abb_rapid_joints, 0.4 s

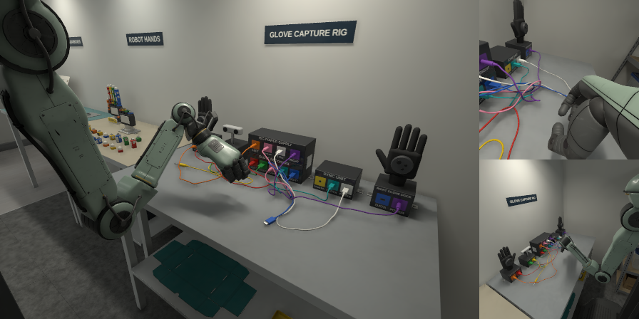R joints -3 5 127 -47 -111 85, 517 -129 86, 39 -10 -92, -18 -98 3, 6, tips 22 38 129, 24 75 130, 8 52 89, -13 48 80. Torso joints 554. Base. Camera -71 -559 467, 74 53 -40, 59 -81 1
MoveAbsJ [-2.9,4.9,126.9,-46.6,-110.5,85.3], vmax, fine, tool0;
g_MoveTo 6.0;
Set_thumb [22.4,38.4,128.9];
Set_index [23.6,74.8,130.5];
Set_middle [7.9,52.2,89.1];
Set_ring [-13.3,48.2,79.6];
Set_torso [553.8];
Set_base [0.0,0.0,0.0];

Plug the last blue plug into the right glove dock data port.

MoveAbsJ [15.2,2.9,126.5,-40.6,-106.1,72.6], vmax, fine, tool0;
g_MoveTo 6.6;
Set_thumb [22.1,38.1,129.0];
Set_index [23.3,75.3,130.3];
Set_middle [7.9,52.3,89.3];
Set_ring [-13.3,48.2,79.7];
Set_base [0.2,0.0,0.0];
